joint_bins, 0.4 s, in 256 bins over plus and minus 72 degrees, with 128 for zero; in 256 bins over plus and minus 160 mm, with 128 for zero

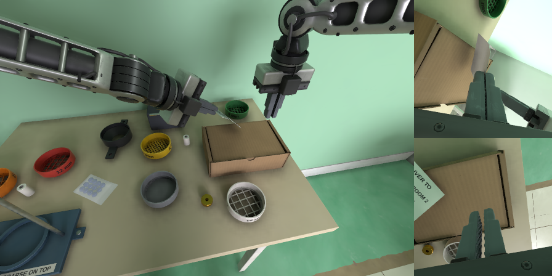R joints 115 31 -117 88 -67 79 39, 490 -156 152, 0 0 -100, 19 -98 0, 6. L joints 118 33 -128 113 56 -14 -31, 488 -2 162, 45 -67 -59, 37 -46 81, 0. Torso joints 350. Base. Head 1 45. Camera 121 2 426, 70 1 -71, 2 -100 0

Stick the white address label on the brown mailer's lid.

128 128 128 128 128 128 128 18 130 110 111 111 124 178 117 0 128 128 128 128 128 128
